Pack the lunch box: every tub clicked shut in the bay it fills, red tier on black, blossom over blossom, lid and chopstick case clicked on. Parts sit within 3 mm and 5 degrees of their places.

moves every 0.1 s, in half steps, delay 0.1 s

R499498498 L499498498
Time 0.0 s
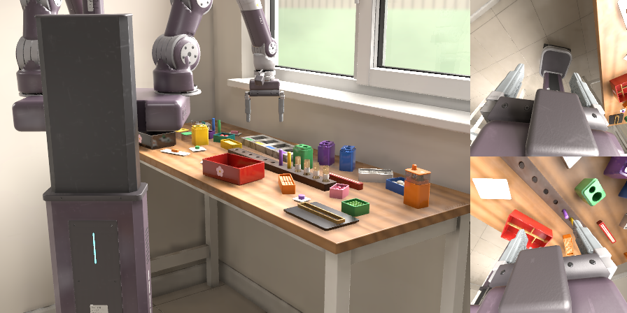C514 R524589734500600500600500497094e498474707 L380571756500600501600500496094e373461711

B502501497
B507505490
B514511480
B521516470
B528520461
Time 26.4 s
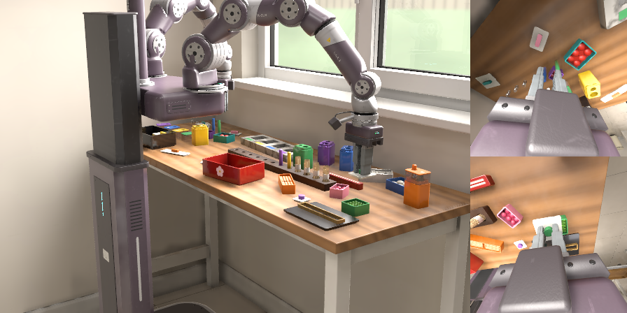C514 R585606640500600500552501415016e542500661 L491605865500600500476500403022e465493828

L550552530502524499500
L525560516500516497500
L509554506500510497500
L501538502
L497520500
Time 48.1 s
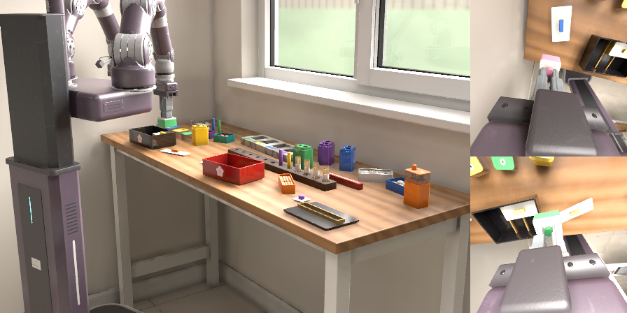C514 R436600812500600499562499421016e433491766 L383590872500600500561500421011e370485822

R460506513501498502500
R443514521
R444524519502498499500
R461530515502498499500
R480534507501498502500
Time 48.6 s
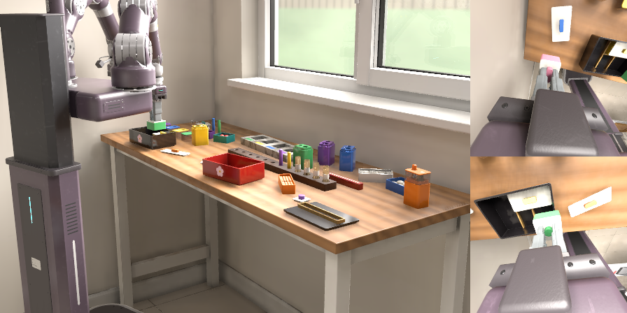C514 R425604817501600500563499422016e426496769 L383590872500600500561500421011e370485822

R496538501
R500538497
R501538494
R501534494
R501532494
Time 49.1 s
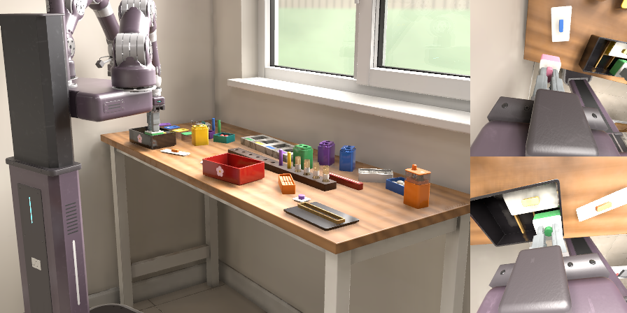C514 R423614818500600500563500423016e425504773 L383590872500600500561500421011e370485822

R501528494
R501522494
R501514494
hold
hold
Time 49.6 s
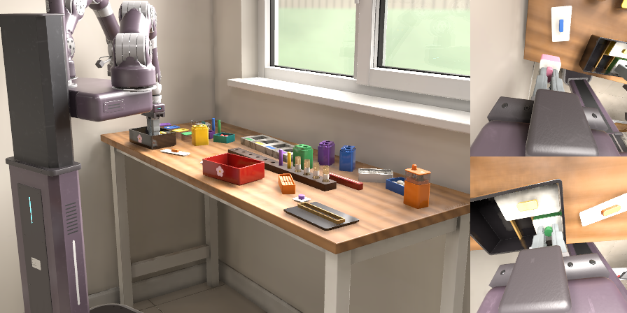C514 R423620818500600500563500423016e425509774 L383590872500600500561500421011e370485822

R500498497500500500500
hold
hold
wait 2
R500498497500500500510
R500498497500500500509
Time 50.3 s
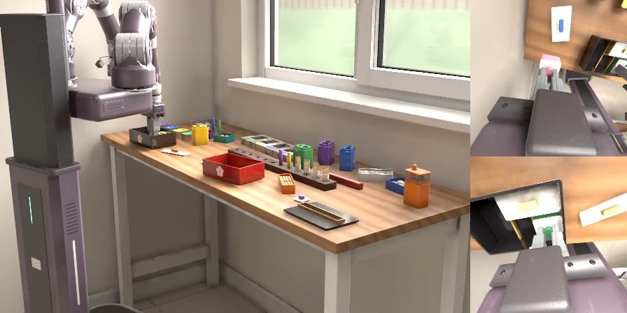C514 R423620818500600500563500423017e425509774 L383590872500600500561500421011e370485822

hold
hold
R500494497 L502498496
R500482497 L505498494
R501464494 L509498488
R504446492 L514500485
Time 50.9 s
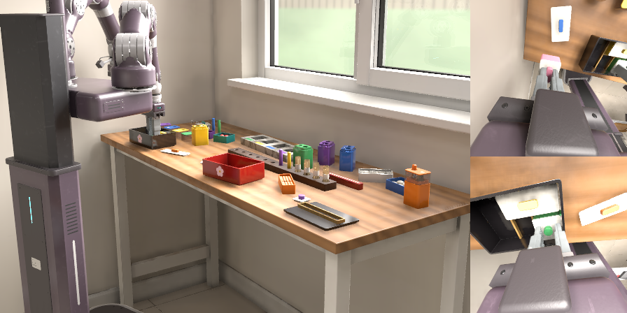C514 R423619818500600500563500423025e425508774 L383590872500600500561500421011e370485822

R515438484500504500500 L520502480
R533442467500510500500 L526502475500498500500
R550454450500516500500 L534504469
R566470435500524500500 L539504465
R578484424500528500497 L544504462
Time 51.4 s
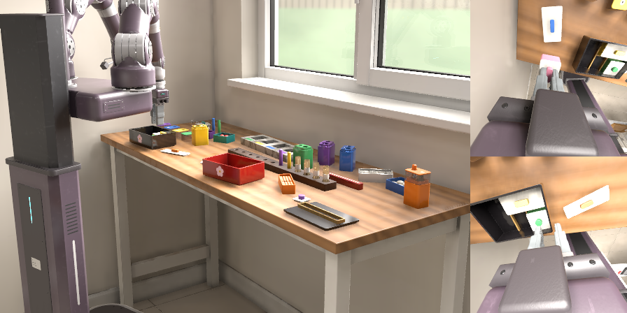C514 R429605811500600501558501419025e429494767 L389591867500600500562500421011e374484820

R578494421498532501500 L546506458
R578498421497534500500 L547508457
R578498424499534498500 L549510458500498500500
R575500423499536498500 L545510461
R576500422499538498500 L541512461
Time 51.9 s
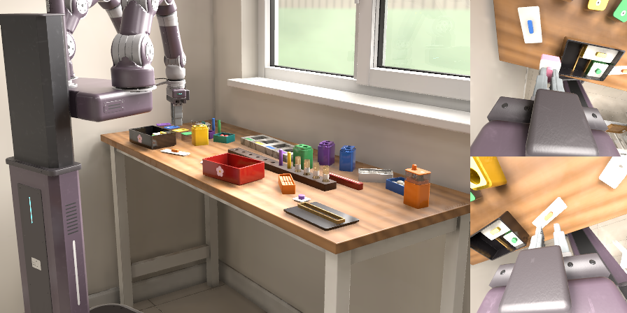C514 R450603792499600501533501406022e442486758 L402594857500600501562501422011e381484816

R578500424499536498500 L537512467
R576500422499536498500 L531514471
R576502422499536498500 L523514477
R576506422499534498500 L516514485
R573516427499530498500 L508512491
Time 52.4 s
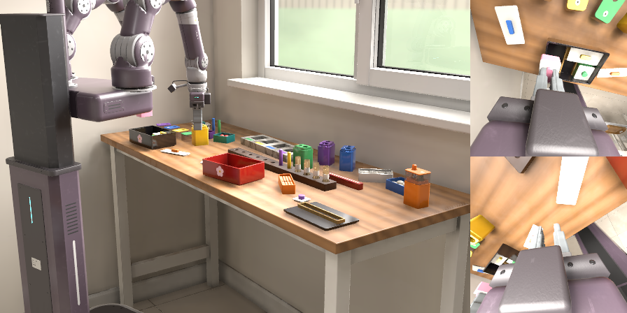C514 R470603772499600501500501400022e456483747 L411598849500600500563501422011e388485813

R566532435499526498500 L504508495
R550548450499522498500 L500504497
R527560469499516498500
R512558486499510498500
R502540493
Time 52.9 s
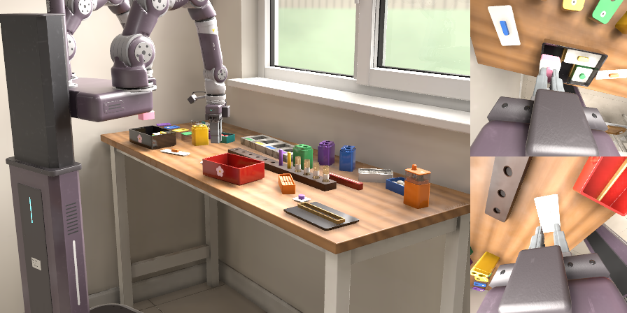C514 R485613758499600501478501402022e469490742 L413600848500600500563500422011e389487813

R499522496
hold
hold
hold
hold
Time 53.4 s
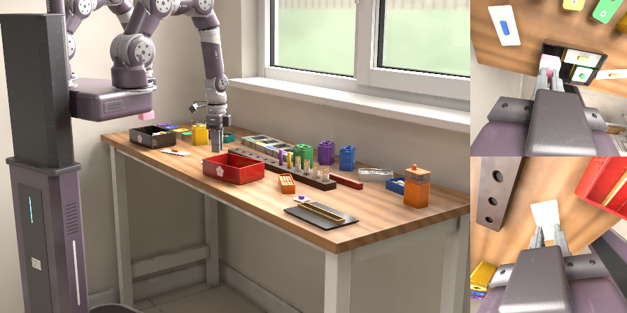C514 R485619757500600500476500403022e471496743 L413600848500600500563500422011e389487813

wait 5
R497500500 L497498500
hold
hold
R497498500
hold
R499500498 L498498497
R498510501 L500500487
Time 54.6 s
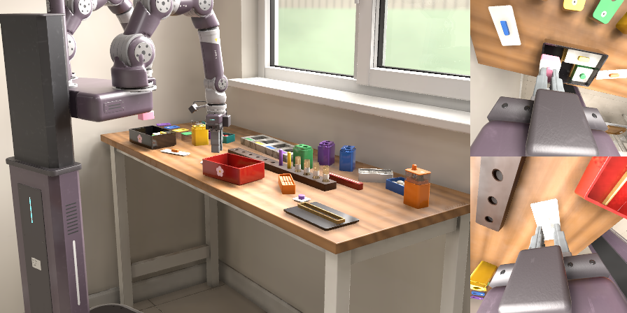C514 R485619757500600500476500403022e471496744 L412600848500600500563500422011e389487813

R495524504 L502502473
R496534501 L507504452
R497536500 L509506436
R499528498 L510512430
R498516497 L509518436
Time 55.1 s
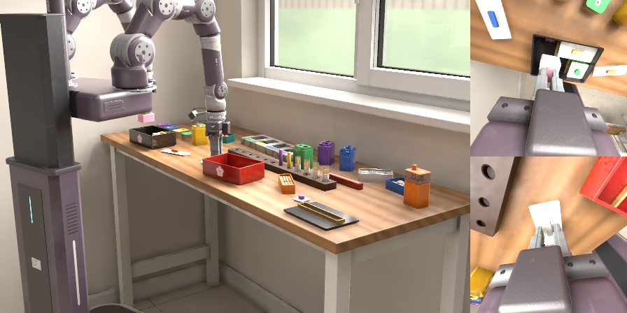C514 R485626758500600500476500403022e473502746 L414602839500600501563501422011e391485809

L505528456
L502534479
L500536493
L499536498
L497534500502500499500
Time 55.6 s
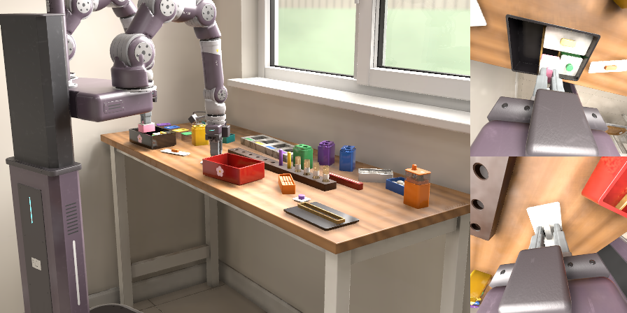C514 R484628758500600500476500403023e473504747 L416609829500600500563500422011e396489807

L497534500
L498530497
L499526498
L499522498
L497518500
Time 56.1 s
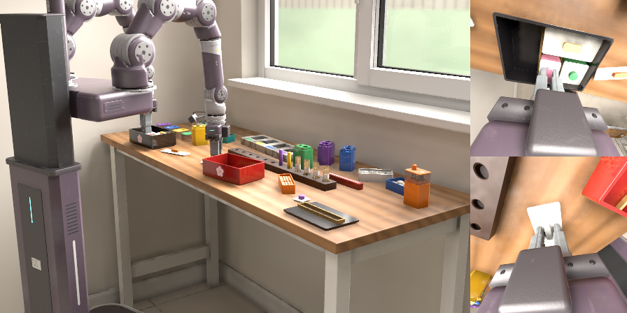C514 R484628758500600500476500403022e473504747 L415619829500600501563500422011e398496810

L499510498
L499502498
hold
hold
L500498500
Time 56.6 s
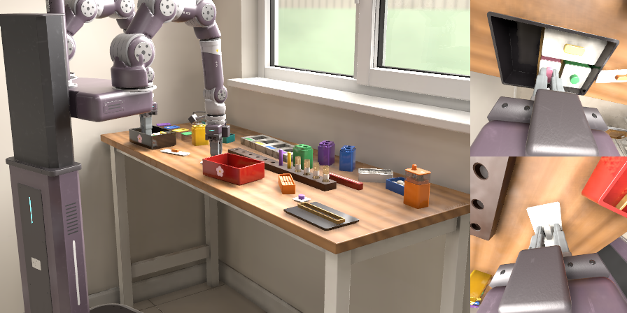C514 R484628758500600500476500403022e473504747 L415621829500600501563500422011e399498810

hold
hold
hold
R499500498500500500478 L499498498500500500510
L499500498500500500509
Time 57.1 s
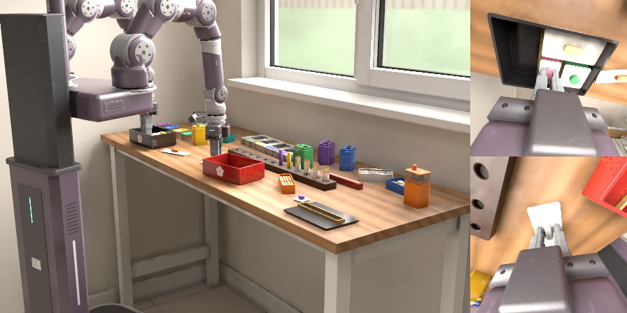C514 R484628758500600500476500403022e473504747 L416621829500600501563500422011e399498810

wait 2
L497498500
R498492501 L497492500
R498482501 L499484498
R499464498 L499468498
R499446498 L498450497
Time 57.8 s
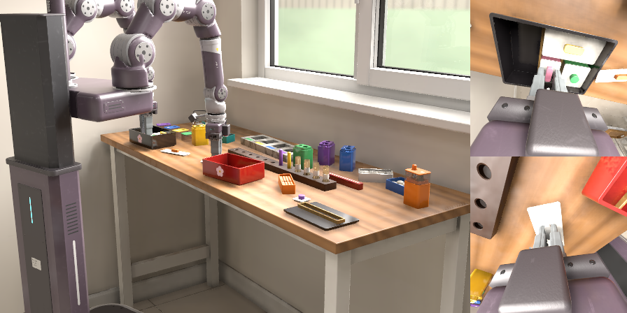C514 R484627758500600500476500403011e473502746 L416620829500600501563500422020e398497810

R499430498 L498442497
R499418498 L499444498
R500422500 L497456500
R500436500 L497474500500500500496
R500458500 L499490498
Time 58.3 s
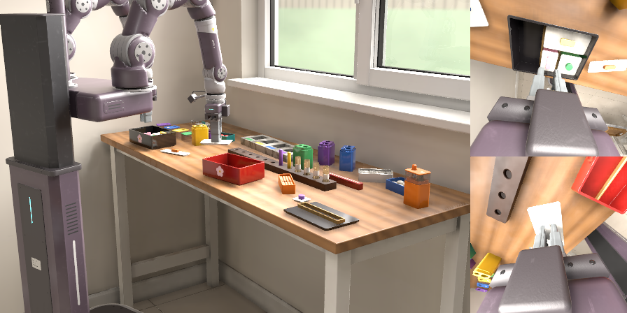C514 R484609758500600501476501403011e467487741 L415606829500600501563501422020e394486806

R499476498 L500496500
hold
R497496500
hold
hold
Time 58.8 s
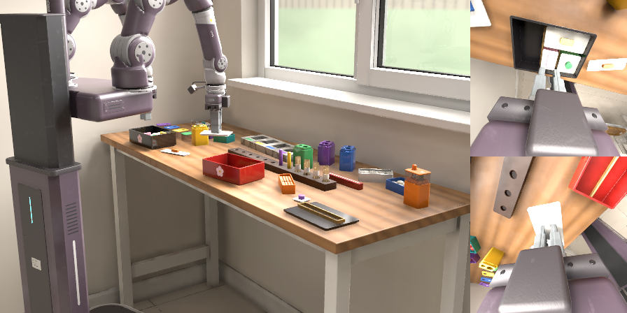C514 R484603758500600500476500403011e465482739 L415605829500600501563501422016e394485805

hold
B499498501
B498492503
B496483506
B494474509
B492466512
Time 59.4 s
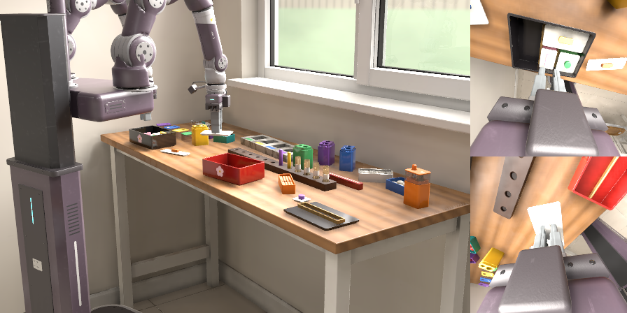C514 R485602757500600500477500403011e467482737 L416605827501600501563500423016e395485803

B490459514
B489453517
B487447519
B486441521
B485437522
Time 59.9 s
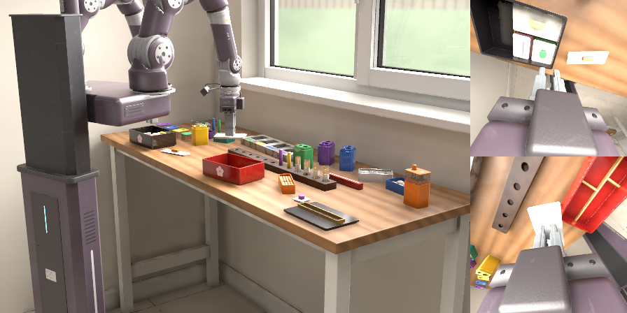C514 R498603744500600500483500402011e480482723 L425605810500600501567500426016e405485785

B485433523
B485432524
B484431525
B484431525
B484431524
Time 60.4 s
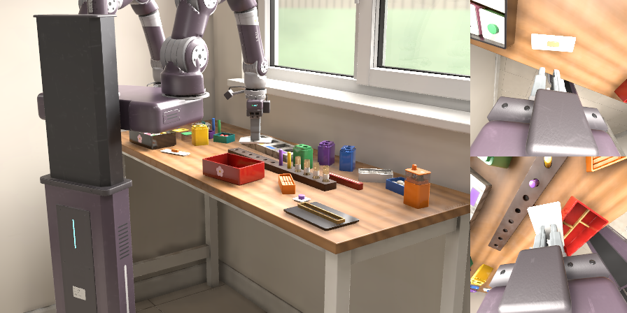C514 R519603726500600500491500400011e503482704 L440605785500600501574501432016e422486759

B485433523
B485437522
B487442521
B488447519
B489452517
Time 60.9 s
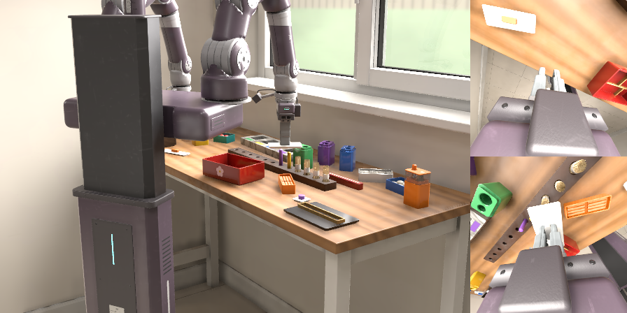C514 R541603709499600500500500400011e526482686 L457605762500600501579501439016e442486734

B490459515
B492466512
B494474509
B495482506
B497491503
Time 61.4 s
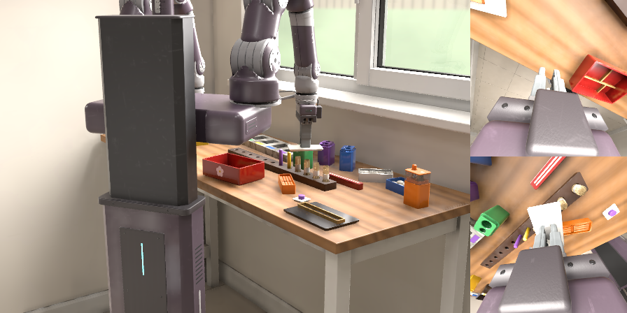C514 R555603701499600500505500400011e541482677 L468605749500600501582501443016e454486721

hold
hold
hold
hold
hold
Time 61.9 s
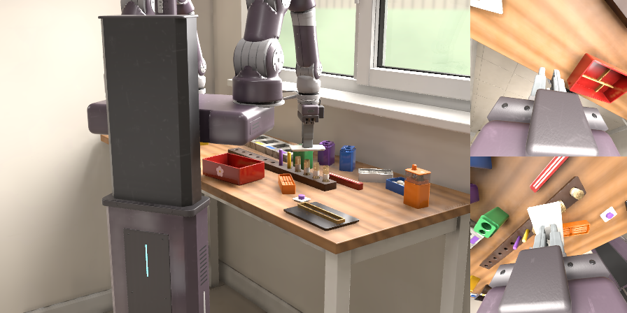C514 R555603701500600500505500400011e543482676 L469605748500600501583500444016e455486719

R514498495 L507498490
R529498495500502500500 L517498482500502500500
R551498494500506500500 L530496470500504500500
R573496490500508500500 L545496456500508500500
R593496487500512500500 L559496445500510500500
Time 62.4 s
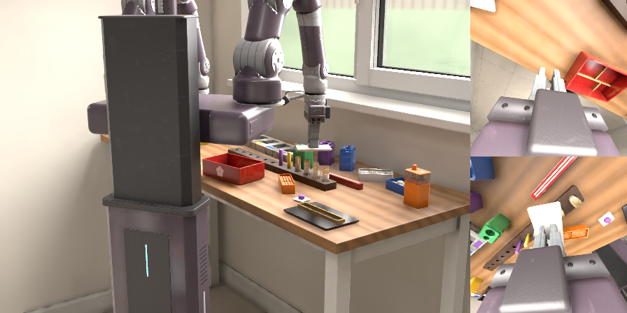C514 R562603700499600500503500400011e546483675 L473605745500600501582501442016e458485717

R606496488500516497500 L569496435500512500500
R612496488500516497500 L572496430499514498500
R612496488499516498500 L572496430499516498500
R610498487499516498500 L571502431499514498500
R606500488500514497500 L569508435497512500500
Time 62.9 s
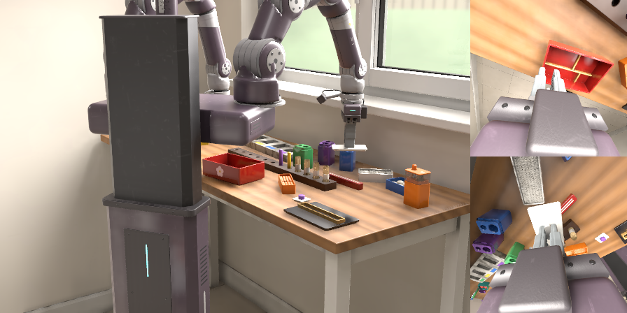C514 R589602697499600500490500400011e561488670 L491604728500600502574501433016e470484706

R590508490500510497500 L553516447497508500500
R570514492500506497500 L538522461499504498500
R541514494 L520522477
R518510497 L506514491
R504504499 L499506498
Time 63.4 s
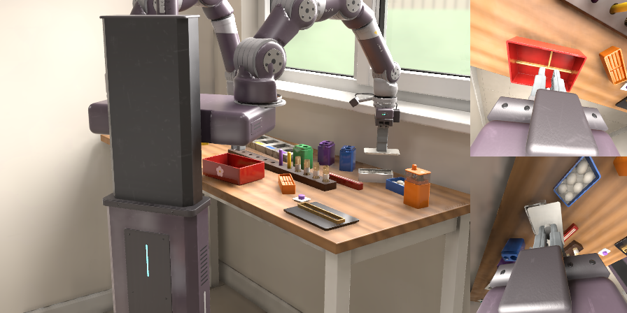C514 R611605695499600500482500402011e573497668 L504609716499600501570501429016e480488699

hold
L499498498
hold
hold
hold
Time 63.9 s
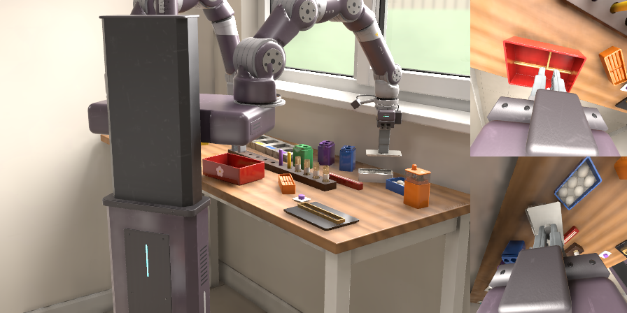C514 R612606695500600500482500402011e573498668 L504610716500600501570500429016e480489700

hold
hold
hold
R496496501 L496500501
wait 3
R492502509 L498514497500502500500
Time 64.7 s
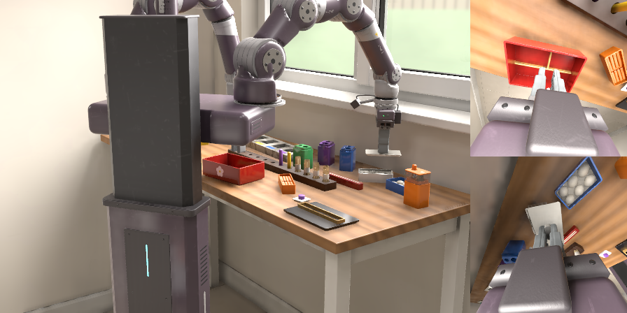C514 R611606695500600500483500402011e573498668 L504610716500600501570500429016e480489700

R487508520 L498532497
R484522532 L498552497
R482534536 L496564498
R485546524 L496562498
R490548510 L497548500
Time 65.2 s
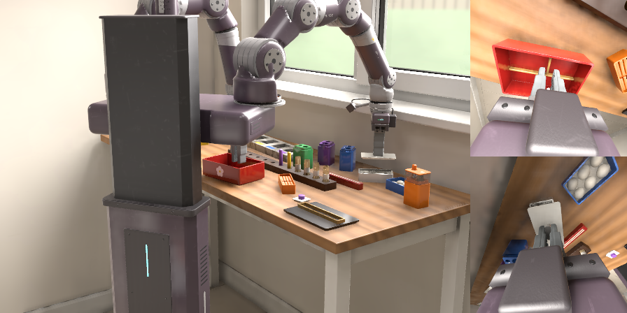C514 R609610701500600500482500402011e572502673 L504620716500600500569500428016e484498702

R496540501 L499528498
R496530498 L498514497
R499522498
R499518498
R499516498
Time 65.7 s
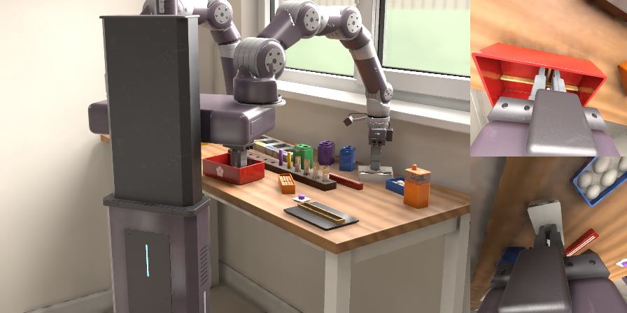C514 R608621703500600500482500402011e574511675 L504628716500600500569500428016e486504703

R496518498 L497500500
R496520498
hold
hold
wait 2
L503498500
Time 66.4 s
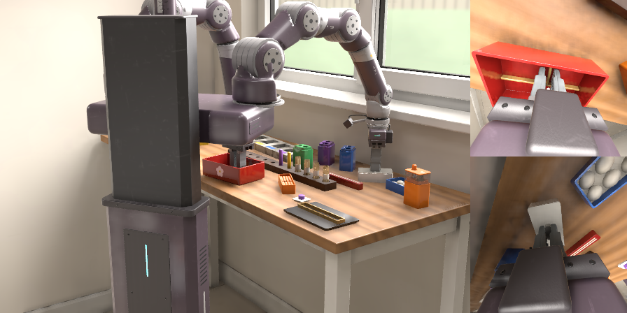C514 R608622703500600500483501402011e574512675 L504628716500600501569500428016e486505704

L504498502
hold
hold
hold
L503500500500500500484
hold
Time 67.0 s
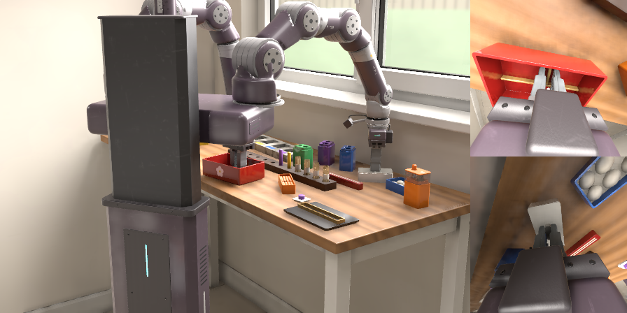C514 R608622703500600500483501402011e574512675 L504628716500600501569500428016e486505704

hold
hold
R496510498 L500494500
R496498498 L500482500
R496478498 L500464500
R497450500 L497446500
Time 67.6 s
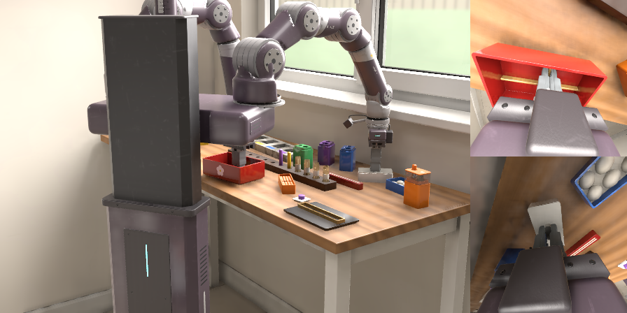C514 R608622703500600500483500402011e574511675 L504627716500600501569500428004e486503703

R496424498 L496430498
R496410498 L496418498
R499412498 L498420497
R500424500 L499434498
R500446500 L500456500
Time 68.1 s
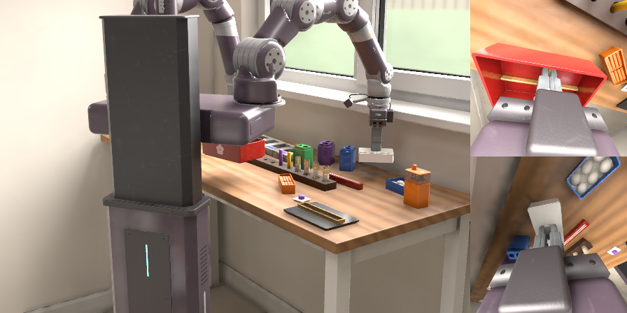C514 R608604703500600501483501402011e570498672 L504609716500600501569500428004e480488699

R500468500 L498476501
R497486500 L497488500
hold
hold
hold
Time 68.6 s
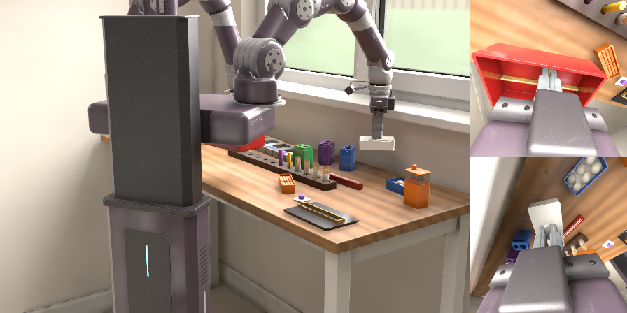C514 R608596703500600500482500402011e568493671 L504602716500600501569500428004e477483697

hold
hold
L494498499
hold
L496498498
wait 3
B502504500
B506511500
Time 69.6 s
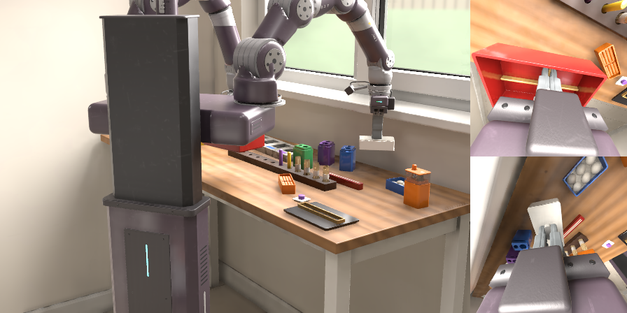C514 R608597703500600500482500402011e568493671 L504602716500600501569500428004e477483697

R496496501 B510518500
R492496503499500498500 B514526500
B518533500
R496496501 B522539500
B525544500
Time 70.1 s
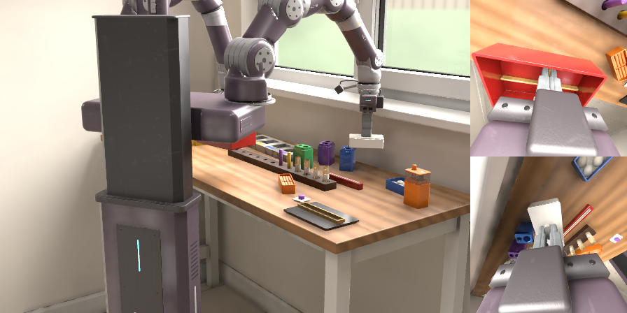C514 R600597712500600500482500402011e560493681 L496602725500600501569500428004e469483707

B527550500
B530555500
B531557501
B533559501
B534562500
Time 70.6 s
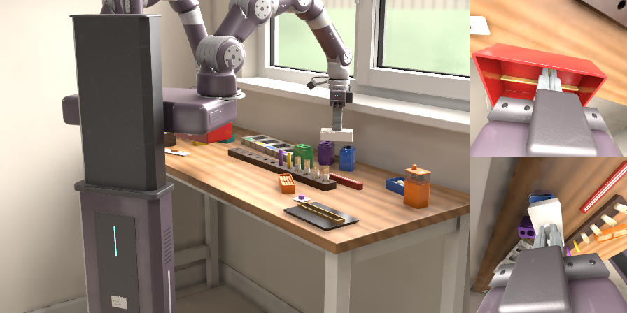C514 R581596737500600500482500402011e541493705 L477602750500600501569500428004e450483731

B535562500
B534562500
B533561500
B532558500
B531555501
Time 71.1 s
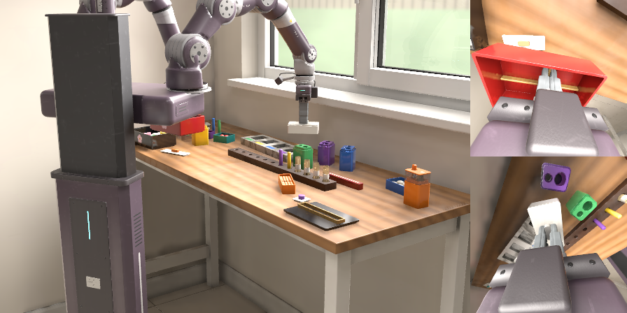C514 R557597767500600500483500402011e517493734 L453603779500600500569500428004e426483761

B528551501
B525547500
B523542500
B519535500
B515528500
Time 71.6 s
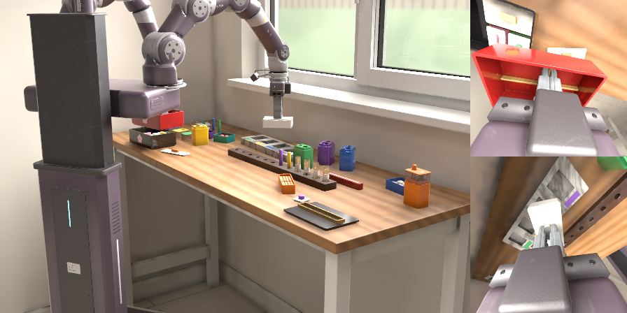C514 R537596790500600500483500402011e498493758 L433602803500600500570500428004e407483784

B512521500
B508513500
hold
hold
hold
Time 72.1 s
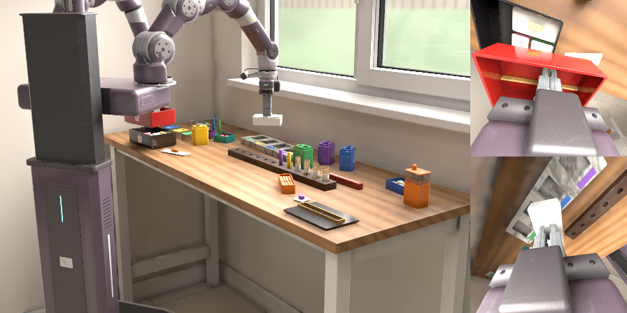C514 R530596799500600500483500402011e491493767 L426603812500600500570500428004e400483793

hold
hold
hold
hold
R484498502500498500500 L490496497
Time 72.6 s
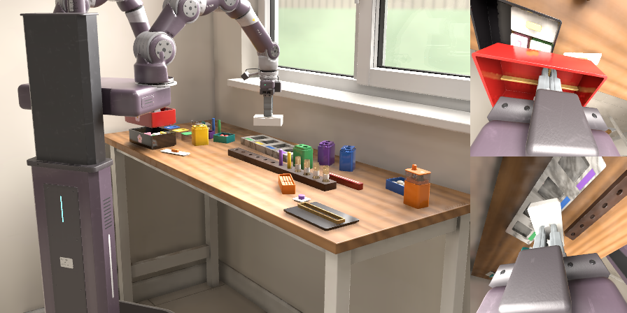C514 R531597799500600500483500402011e491493767 L427602812500600500570500428004e400483793

R467496510500496500500 L480496500
R440496520500492500500 L462494503
R416494531500488500500 L446494508
R399494539500484500500 L427492510500502500500
R390494543500480500500 L416490511
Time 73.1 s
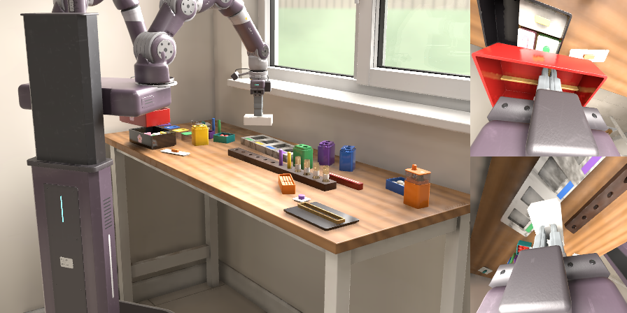C514 R519597803500600500488500401011e485490770 L420602812500600501569500428004e396481794

R386496541501476502500 L410490510501502502500
R386496541501474502500 L407490513501502502500
R389496542501474502500 L405492514500504503500
R387496543500472503500 L405492514
R387496543498472501500 L404490512501502502500
